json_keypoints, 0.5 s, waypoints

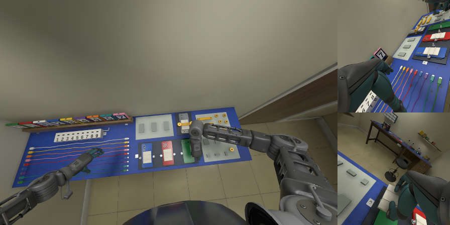R 223 -185 85, -1 0 -100, -100 4 1, 18, tips 17 24 107, 17 68 108, 6 45 63, -10 43 56. L 252 414 155, 0 0 -100, -82 57 0, 96, tips 15 12 123, 21 -106 124, 4 -106 125, -13 -107 122. Base. Head -9 69. Camera 215 -8 864, 36 -5 -93, -15 -99 0
{"right": {"points": [223.4, -184.7, 204.5, 241.6, -185.4, 84.4, 203.8, -184.0, 84.6], "thumb": [17.2, 23.6, 107.1], "index": [17.4, 67.8, 108.2], "middle": [6.1, 45.0, 62.8], "ring": [-9.8, 42.5, 55.8]}, "left": {"points": [252.5, 414.6, 275.4, 204.3, 447.2, 155.5, 299.8, 381.4, 155.3], "thumb": [15.0, 12.0, 123.1], "index": [21.1, -105.7, 124.2], "middle": [4.0, -106.2, 125.3], "ring": [-12.5, -106.9, 121.5]}, "base": [0.0, 0.0, 0.000], "head": [-0.151, 1.199]}

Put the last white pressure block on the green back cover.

{"right": {"points": [218.1, -148.6, 162.4, 228.8, -148.8, 42.4, 206.0, -147.9, 42.5], "thumb": [16.6, 27.3, 105.1], "index": [18.4, 61.1, 105.3], "middle": [6.1, 44.6, 63.1], "ring": [-9.8, 42.6, 55.7]}, "left": {"points": [252.6, 414.6, 275.4, 204.4, 447.1, 155.5, 299.9, 381.3, 155.4]}, "base": [0.1, 0.0, 0.000], "head": [-0.153, 1.199]}
